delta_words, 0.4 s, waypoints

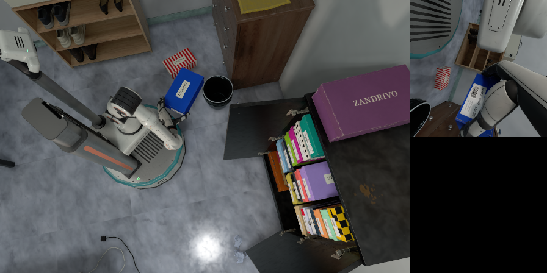R -253 1435 618, 42 44 79, -88 1 47, 136, tips 23 -16 174, 31 154 173, 6 153 175, -17 159 166, -39 149 145. Base. Camera 1987, -5 96 29, 100 5 0

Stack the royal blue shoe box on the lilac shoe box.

R right 2 down 1 near 1 tipaway 0 close 2t492525502i498469507m501488501r501490504l501500500 B500500500
